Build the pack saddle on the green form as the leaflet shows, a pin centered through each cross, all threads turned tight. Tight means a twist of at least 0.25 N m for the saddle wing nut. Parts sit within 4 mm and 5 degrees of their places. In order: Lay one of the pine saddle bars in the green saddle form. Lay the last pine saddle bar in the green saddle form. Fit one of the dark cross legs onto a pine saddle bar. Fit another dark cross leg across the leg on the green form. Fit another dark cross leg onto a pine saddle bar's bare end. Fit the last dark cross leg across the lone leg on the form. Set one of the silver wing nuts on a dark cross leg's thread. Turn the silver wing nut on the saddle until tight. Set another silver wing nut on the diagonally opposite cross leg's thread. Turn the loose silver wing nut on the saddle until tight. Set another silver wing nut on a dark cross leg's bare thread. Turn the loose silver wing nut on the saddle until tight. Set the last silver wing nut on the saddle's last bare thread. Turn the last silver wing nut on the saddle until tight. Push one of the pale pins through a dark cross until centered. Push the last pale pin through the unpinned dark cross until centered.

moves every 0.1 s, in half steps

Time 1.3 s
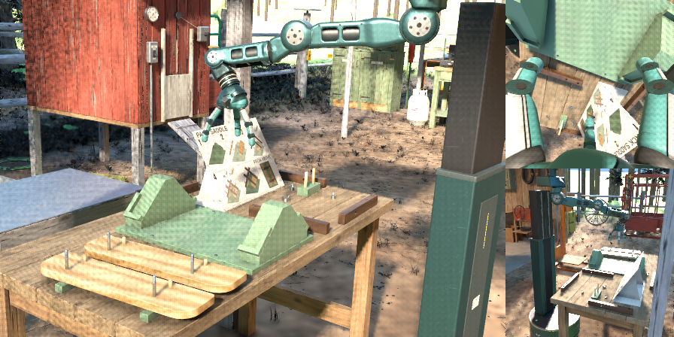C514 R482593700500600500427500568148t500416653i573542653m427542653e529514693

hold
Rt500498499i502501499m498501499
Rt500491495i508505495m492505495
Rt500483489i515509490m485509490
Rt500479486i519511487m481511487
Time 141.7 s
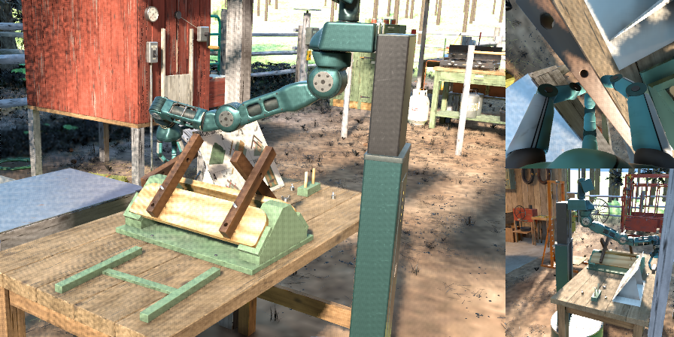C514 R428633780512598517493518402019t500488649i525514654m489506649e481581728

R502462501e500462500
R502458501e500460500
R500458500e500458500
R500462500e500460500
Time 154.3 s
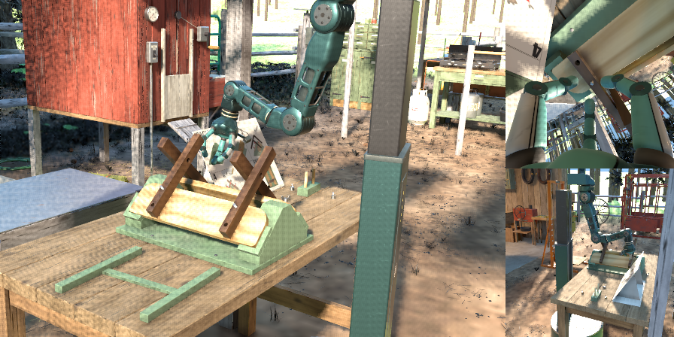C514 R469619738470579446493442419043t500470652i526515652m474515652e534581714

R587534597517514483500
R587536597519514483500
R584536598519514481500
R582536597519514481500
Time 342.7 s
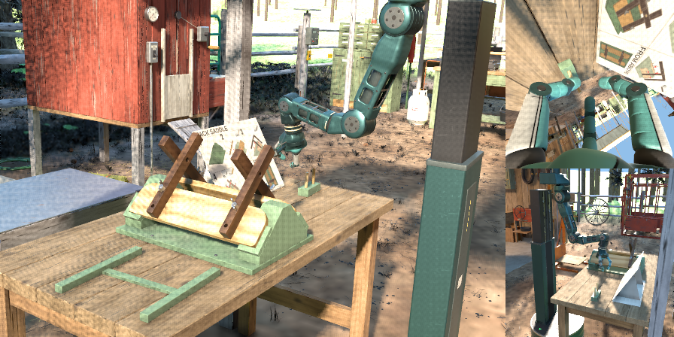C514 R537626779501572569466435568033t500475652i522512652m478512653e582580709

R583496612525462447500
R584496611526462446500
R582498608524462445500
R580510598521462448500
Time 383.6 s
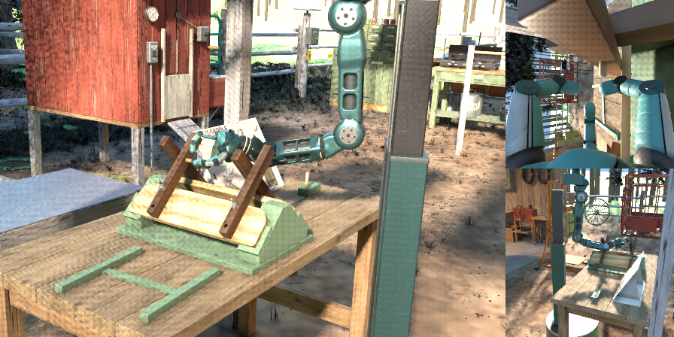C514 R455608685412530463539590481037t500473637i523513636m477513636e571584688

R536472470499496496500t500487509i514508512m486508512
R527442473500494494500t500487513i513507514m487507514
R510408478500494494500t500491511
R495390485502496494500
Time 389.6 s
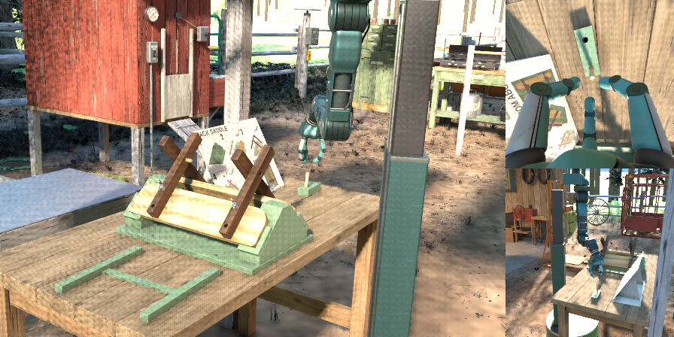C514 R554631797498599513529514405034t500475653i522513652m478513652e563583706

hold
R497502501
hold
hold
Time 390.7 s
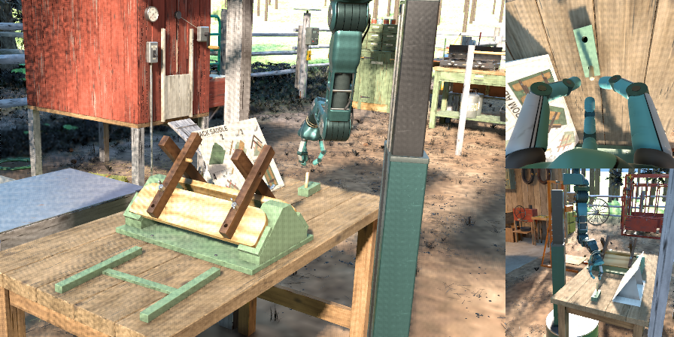C514 R554632797498599514530514406034t500475653i522513652m478513652e563583706

R499518502497500501500
R499536502496498505500
R501542503496498505500
R501534503
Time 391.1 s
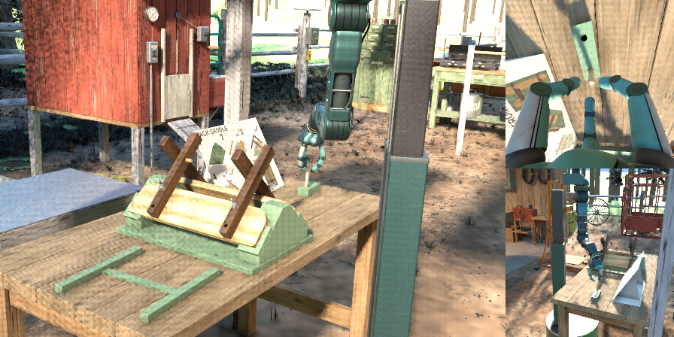C514 R554639797496599511530512405034t500475653i522513652m478513652e563583707

R500526500499500502500
R498522499
R500522500
R500524500
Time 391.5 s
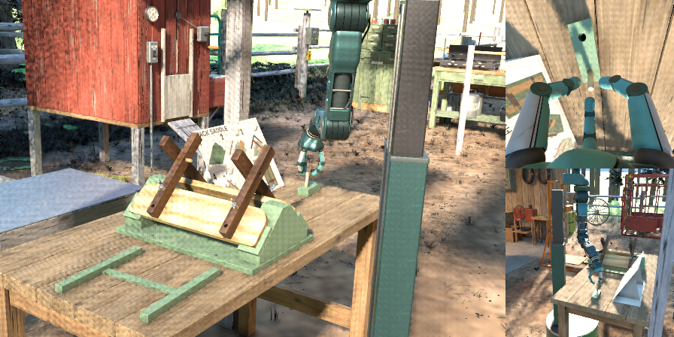C514 R554643797495599511530512405034t500475653i522513652m478513652e564583708

R500516500
hold
R500500500
hold
Rt500504500i498499500m502499500
Rt500509500i493496500m507496500
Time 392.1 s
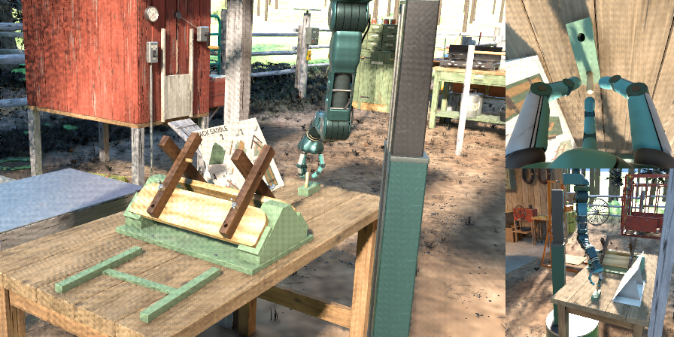C514 R554645797495599511530512405033t500476653i522513652m478513652e564583708

Rt500513500i490494500m510494500
Rt500506500i490494500m510494500
Rt500505500i495497500m505497500
Rt500502499i499499499m501499499
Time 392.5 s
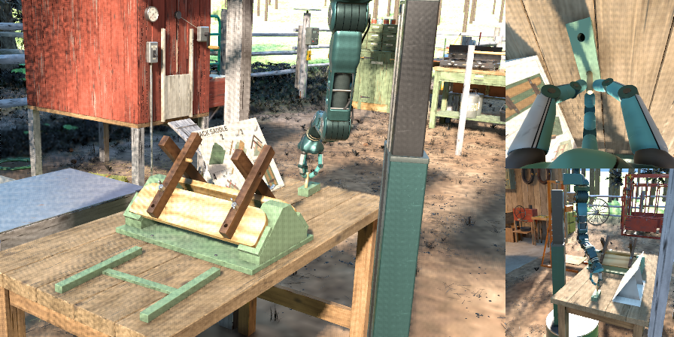C514 R554645797495599511530512405012t500486653i512507653m488507653e564583708

Rt500509496i493496495m507496495
Rt500510495i490494494m509495494
Rt500507497i492496496m507496496
Rt500508496i489494494m509495495
Rt500511495i486492492m512493493
Rt500512494i485492491m513493492
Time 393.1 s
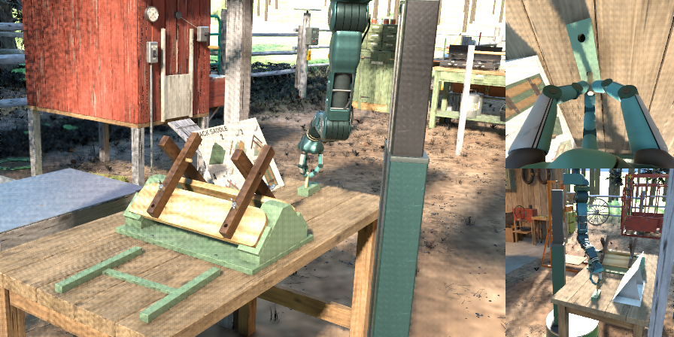C514 R554645797495599511530512405007t500489652i511506651m490506651e564583708

Rm514493492
R500496500
R500482500m513493492
R500464500
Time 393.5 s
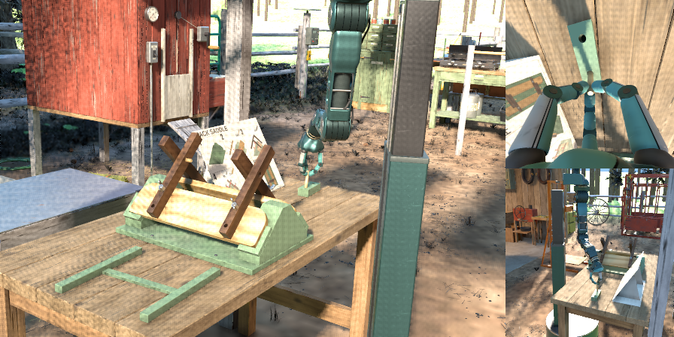C514 R554644797495599511530512405006t500489652i511506651m490506650e564583708

R500454500
R499452497501498498500
R488450485502492494500i485492491m514493492
R473448467505486487500i484492491m514493492
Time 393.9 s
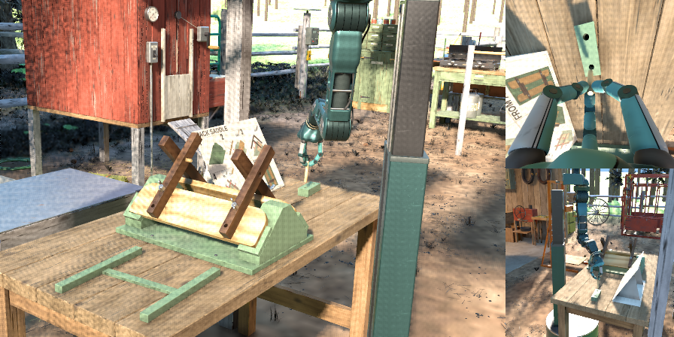C514 R553634796496599512532513406006t500489652i511506651m490506650e563583707

R457448442507478479500t500512494i484492491m515493492
R445450423509472474500t500514492i483491489m516492490
R440454413511468470500m516493490
R441458411511466470500t500513493i483491490m516493491
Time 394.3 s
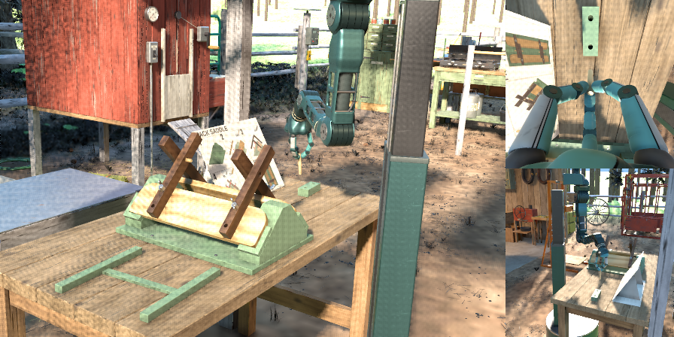C514 R544624782511597520551511415006t500489652i511506651m490506651e563585694

R443462410511464470500i484492490m516493491
R443464410513464471500i483491490m516493491
R446466406513464471500i483492490m516493491
R447466405513464471500i484492490m516494491
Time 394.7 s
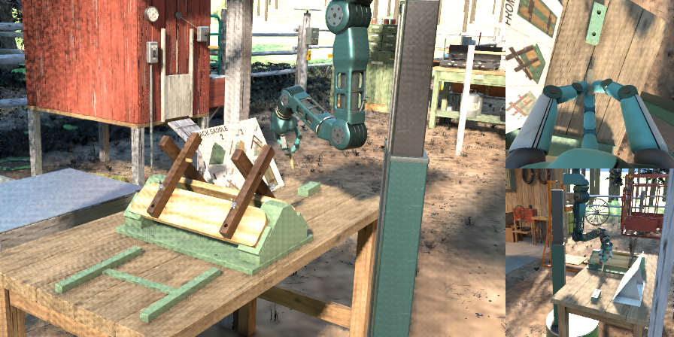C514 R532615762526590535575504434006t500489652i511506651m490506651e569584683

R450468402513462471500i484492491m515494491
R453470400513460471500i484492491m515494491
R457470400513458471500t500512494i484492491m515494491
R462470399515456469500i484492491m515494491
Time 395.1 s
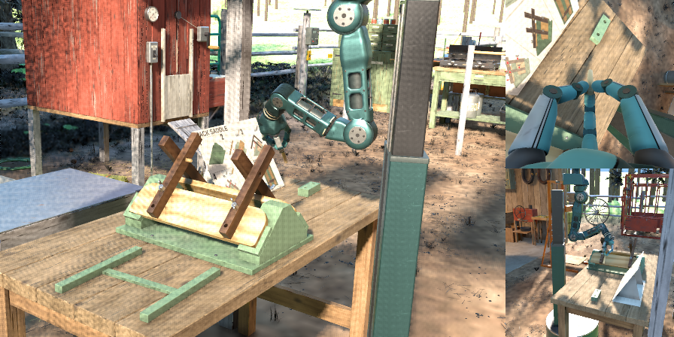C514 R523608742531579553590493457006t500489652i511506651m490506651e579583684

R469472397517454470500i484492491m515495492
R477476398516452472500i484492491m515495492
R488480402518450474500i485493491m515495492
R499482408518448474500t500511494i486493492m514495492
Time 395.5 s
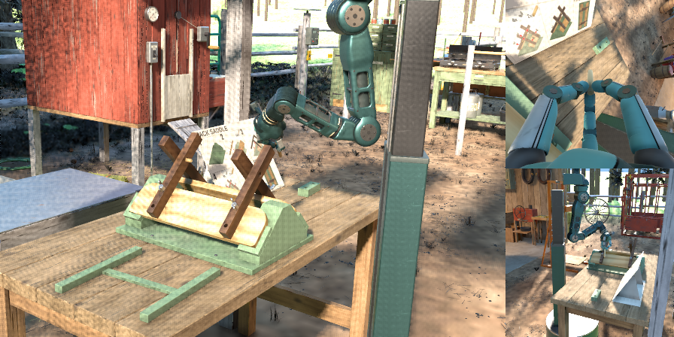C514 R519602722523565572597479488006t500489652i511506651m490506651e582583693

R512486419517446476500i486494492m514496492
R519490428516444478500i486493492m514496492
R527496437515444482500i486494492m514496492
R527500442515444482500i486494492m514496492
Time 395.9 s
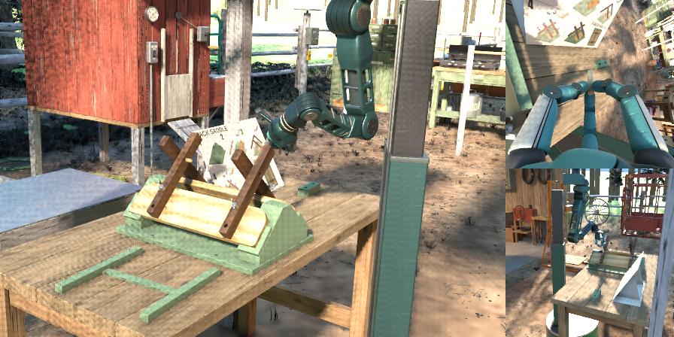C514 R522599708499554584591465523006t500489652i511506651m490506651e583581707

R527506444514444484500i486493492m514496492
R523512440514444484500i485493492m514496492
R517520430515444486500t501511494i485493491m515496492
R509526416517446489500t501511494i485493491m515496492
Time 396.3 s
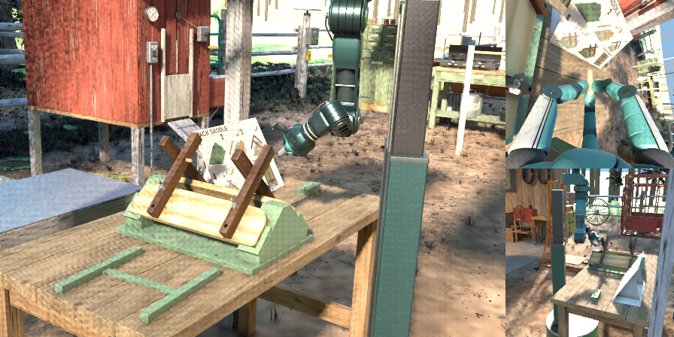C514 R525602695469545584572454551006t500489652i511506651m490506651e573579719

R506534405520450492500t501511494i485493491m515496492
R507540396521454495500t501511494i485493491m515496492
R513540392522460499500t501511494i485493491m515496492
R517536392522464499500t501511494i485493491m515496492
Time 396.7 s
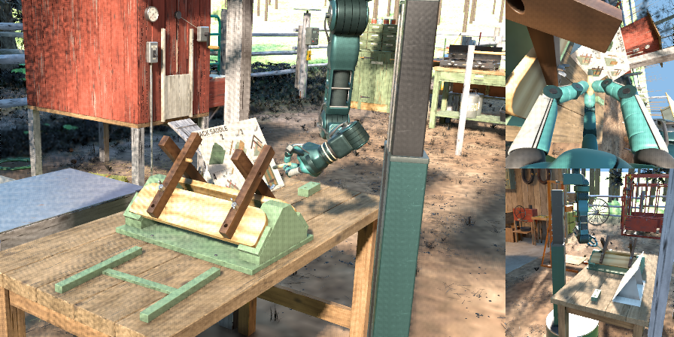C514 R527609674445533576553443563006t500489652i511506651m490506651e563582709

R522530395525468501500t501511494i485493491m515496492
R524526396529468502500t501511494i485493491m515496492
R517518398534470506500t501511494i485493491m515496492
R505508404536470506500t501511494i484493491m515497492
